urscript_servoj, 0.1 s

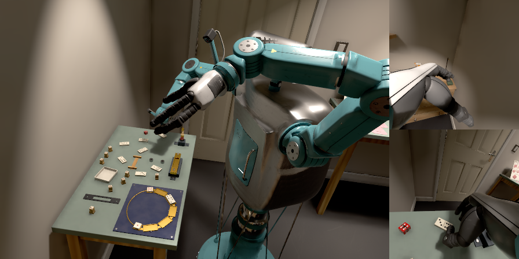R joints 87 65 -120 107 62 -97 -156, 345 -486 40, 23 -32 -92, -81 -59 0, 20, tips 17 22 106, 17 71 108, 6 44 74. L joints 9 146 31 116 91 -64 146, 493 276 583, 77 -25 -59, -33 -94 -3, 96, tips 15 12 123, 21 -106 124, 4 -106 125. Torso joints 318. Base. Camera 585 786 863, -26 -81 -52, -96 25 9
servoj([1.5260, 1.1329, -2.0914, 1.8733, 1.0907, -1.6908, -2.7309]) # right
rq_move(202) # right
set_thumb([0.017, 0.022, 0.106]) # right
set_index([0.017, 0.071, 0.108]) # right
set_middle([0.006, 0.044, 0.074]) # right
servoj([0.1623, 2.5535, 0.5403, 2.0235, 1.5886, -1.1238, 2.5551]) # left
rq_move(0) # left
set_thumb([0.015, 0.012, 0.123]) # left
set_index([0.021, -0.106, 0.124]) # left
set_middle([0.004, -0.106, 0.125]) # left
set_torso([0.318])
set_base([0.000, 0.000, 0.0000])

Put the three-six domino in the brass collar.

servoj([1.5098, 1.1229, -2.0952, 1.8520, 1.0797, -1.6726, -2.7311]) # right
rq_move(203) # right
set_thumb([0.017, 0.023, 0.106]) # right
set_index([0.017, 0.071, 0.107]) # right
set_middle([0.006, 0.044, 0.073]) # right
set_base([0.000, 0.000, -0.0003])
